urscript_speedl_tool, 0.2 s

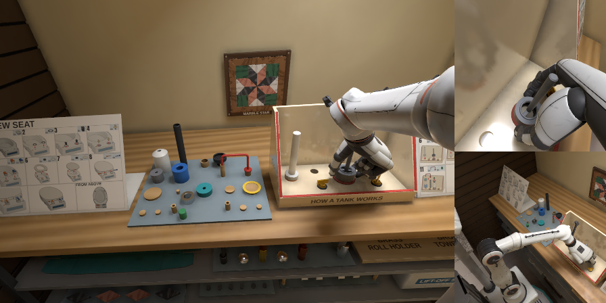R 353 466 576, -16 95 26, 98 11 18, 61, tips 22 26 176, 35 107 178, 9 109 178, -14 60 80, -32 60 72. Base. Camera 531, -3 54 84, 100 5 0

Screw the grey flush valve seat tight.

speedl(in_tool([-0.002, 0.003, -0.001, 0.32, -0.10, -1.02]), a=5)
rq_move(145)
set_thumb([-0.003, 0.013, 0.000])
set_index([-0.002, -0.009, 0.000])
set_middle([0.000, -0.016, 0.000])
set_ring([0.002, -0.013, 0.037])
set_little([0.007, -0.017, 0.039])
set_base([0.000, 0.000, 0.00])
